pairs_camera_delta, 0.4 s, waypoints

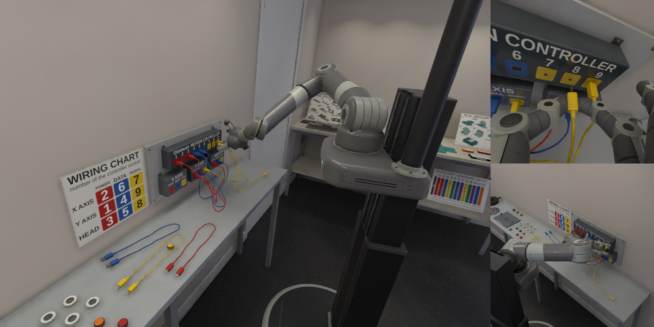R -116 -93 1306, -63 20 75, 52 -61 60, 8, tips 0 -16 175, 30 95 176, 0 15 177, -30 95 176. Base. Camera 1523, 6 -91 -41

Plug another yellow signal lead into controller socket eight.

position x=-9 y=+0 z=+4 rotation rx=+1.0 ry=-0.8 rz=+1.0 grip=-8 thumb thumb_x=+0 thumb_y=+29 thumb_z=-15 index index_x=+0 index_y=+0 index_z=+0 middle middle_x=+0 middle_y=-44 middle_z=-28 ring ring_x=+0 ring_y=+0 ring_z=+0 | base forward=+0 left=+0 turn_left=+0.0
